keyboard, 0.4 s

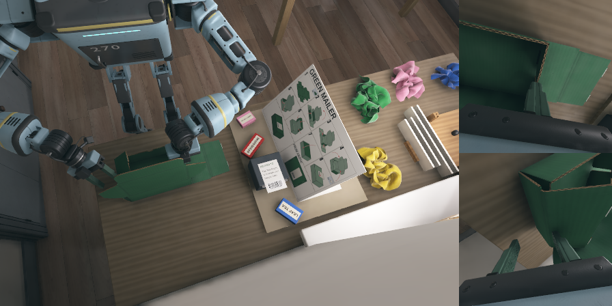R -364 1008 272, 56 75 -35, 83 -50 26, 62. L -99 1023 362, 1 100 -6, 95 1 31, 0. Base. Camera 1095, 6 93 36, 100 -7 0

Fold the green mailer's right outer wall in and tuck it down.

-
